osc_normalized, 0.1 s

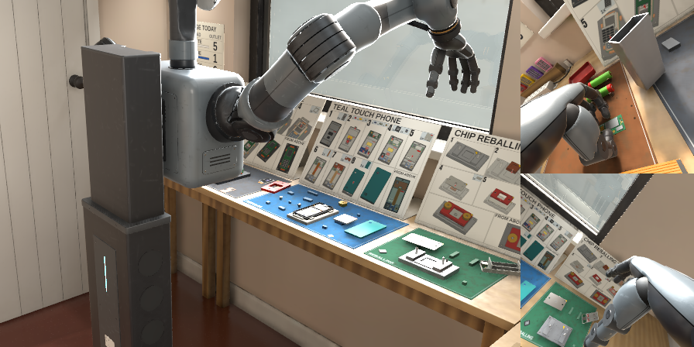R 466 -421 437, 1 0 -100, 100 0 1, 96, tips 17 -13 122, 29 106 123, 6 107 125, -18 107 121. L 461 648 1, 1 0 -100, -96 -29 -1, 9, tips 17 -28 107, 25 -64 109, 6 -44 75, -13 -40 67. Base. Camera -720 -1128 667, 63 70 -32, 75 -66 3

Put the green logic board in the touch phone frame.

[0.000, 0.000, 0.000, 0.000, 0.000, 0.000, -1.00, 0.000, 0.000, 0.000, 0.000, 0.000, 0.000, 0.000, 0.000, 0.000, 0.000, 0.000, 0.000, 0.000, 0.000, 0.004, 0.000, 0.000, 0.000, 0.97, 0.000, 0.000, 0.000, 0.000, 0.006, 0.000, 0.000, 0.000, 0.000, 0.000, 0.000, 0.000, 0.000, 0.000, 0.000]
